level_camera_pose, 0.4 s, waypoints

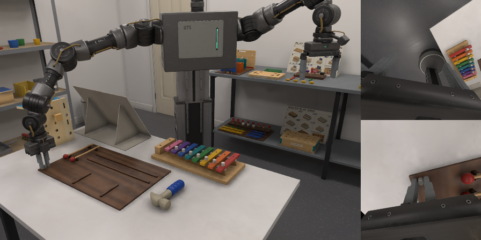R -607 620 1103, 0 100 0, 59 0 81, 16. L 498 243 1049, 0 100 0, -99 0 -14, 110. Base. Camera 643, -1 36 93, 100 3 0
R348655526500600500559500581016 L624561512500600500401500486110 B500500500

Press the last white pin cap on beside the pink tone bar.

R348653526500600500559500581000
